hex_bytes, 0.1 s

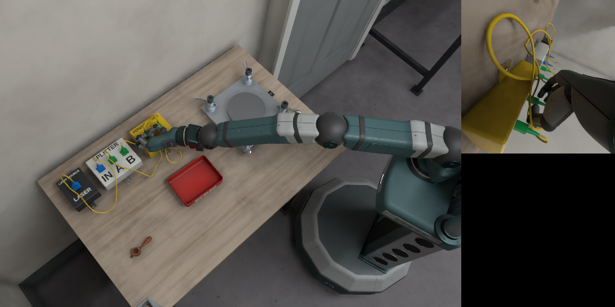R -216 1137 599, -67 35 65, -72 -9 -69, 10, tips 18 30 106, 18 65 108, 7 44 73. Base. Camera 1199, 6 91 42, 100 -6 0

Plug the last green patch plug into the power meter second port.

7D28027F180780A7A0EE98018217F48027EA7F3800800800800800800
